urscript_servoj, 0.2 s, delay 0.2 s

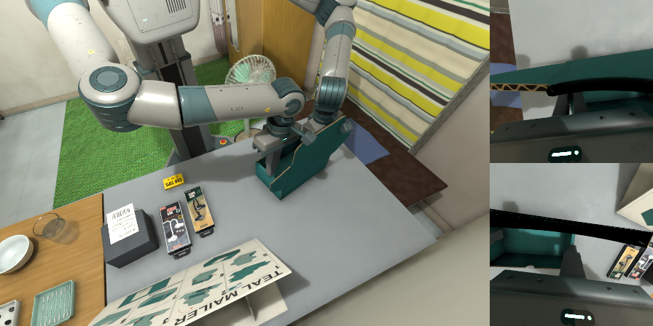R joints 74 5 -94 74 74 -87 71, 628 25 98, 0 -13 -99, 0 -99 13, 0. L joints 65 36 -88 87 69 -77 54, 628 232 33, 0 2 -100, 1 -100 -2, 9. Torso joints 782. Base. Camera 917 -241 661, -51 31 -80, 58 81 -6
servoj([1.2974, 0.0907, -1.6413, 1.2955, 1.2842, -1.5240, 1.2344]) # right
rq_move(255) # right
servoj([1.1340, 0.6301, -1.5327, 1.5141, 1.2087, -1.3484, 0.9341]) # left
rq_move(238) # left
set_torso([0.782])
set_base([0.000, 0.000, 0.0000])

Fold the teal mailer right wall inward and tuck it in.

servoj([1.2657, 0.0775, -1.6514, 1.2523, 1.2620, -1.4963, 1.2127]) # right
servoj([1.1376, 0.6159, -1.5429, 1.5016, 1.1976, -1.3641, 0.9431]) # left
rq_move(255) # left
set_base([0.000, 0.000, 0.0003])
